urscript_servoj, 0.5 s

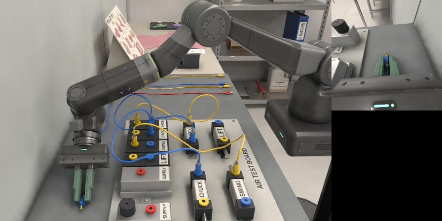R joints -17 77 32 59 67 82, 751 357 16, -2 82 -57, 100 3 0, 13. Torso joints 454. Base. Camera 571 898 524, -2 -88 -47, -100 2 0
servoj([-0.2914, 1.3425, 0.5523, 1.0328, 1.1762, 1.4394])
rq_move(225)
set_torso([0.454])
set_base([0.000, 0.000, 0.0000])

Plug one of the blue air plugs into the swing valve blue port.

servoj([-0.3156, 1.2650, 0.5678, 0.9094, 1.1972, 1.4640])
rq_move(254)
